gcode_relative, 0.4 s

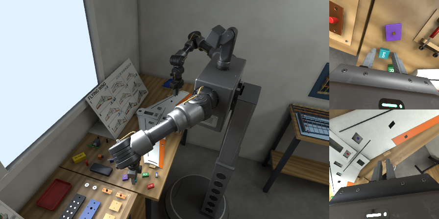R 402 -286 172, 0 0 -100, -37 -93 0, 12. L 333 428 20, 0 0 -100, 37 -93 0, 46. Base. Camera -103 1012 1116, 33 -71 -62, -89 -45 4

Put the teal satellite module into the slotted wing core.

T2 G91 G1 X-0.3 Y0.2 Z0.2 A0.0 B0.0 C-0.2 S5.7
